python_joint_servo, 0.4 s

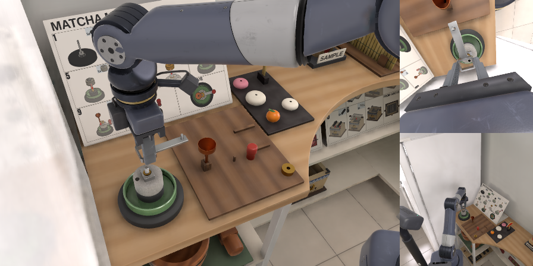R joints 14 45 59 0 76 132, 599 -132 159, 0 0 -100, -57 82 0, 37. Torso joints 516. Camera 453 244 596, 9 -70 -71, -99 -14 1
arm.servo_j([0.239, 0.780, 1.028, -0.003, 1.334, 2.299])
arm.gripper.move(0.037)
torso.move(0.516)

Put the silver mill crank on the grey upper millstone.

arm.servo_j([0.230, 0.802, 1.023, -0.003, 1.320, 2.347])
arm.gripper.move(0.026)
